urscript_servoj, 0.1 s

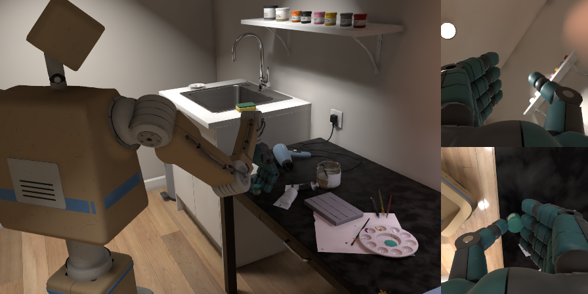R joints 37 22 75 20 -107 49, 603 -342 803, 4 -4 -100, 71 -70 6, 24, tips 0 -26 180, 43 24 183, 14 24 183, -14 23 183, -43 23 183. L joints 29 20 52 -14 91 88, 595 236 1091, 16 -55 82, 1 -83 -56, 55, tips 0 42 181, 43 -39 184, 14 -39 184, -14 -39 184, -43 -39 184. Torso joints 490. Camera -755 -709 1525, 87 33 -37, 33 -94 -5
servoj([0.6385, 0.3904, 1.3125, 0.3536, -1.8722, 0.8619]) # right
rq_move(216) # right
set_thumb([0.000, -0.026, 0.180]) # right
set_index([0.043, 0.024, 0.183]) # right
set_middle([0.014, 0.024, 0.183]) # right
set_ring([-0.014, 0.023, 0.183]) # right
set_little([-0.043, 0.023, 0.183]) # right
servoj([0.5090, 0.3543, 0.9160, -0.2395, 1.5806, 1.5320]) # left
rq_move(165) # left
set_thumb([0.000, 0.042, 0.181]) # left
set_index([0.043, -0.039, 0.184]) # left
set_middle([0.014, -0.039, 0.184]) # left
set_ring([-0.014, -0.039, 0.184]) # left
set_little([-0.043, -0.039, 0.184]) # left
set_torso([0.490])

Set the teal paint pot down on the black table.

rq_move(240) # right
set_thumb([0.000, -0.019, 0.178]) # right
set_index([0.043, 0.020, 0.182]) # right
set_middle([0.014, 0.020, 0.182]) # right
set_ring([-0.014, 0.019, 0.181]) # right
set_little([-0.043, 0.020, 0.182]) # right
set_thumb([0.000, 0.043, 0.181]) # left
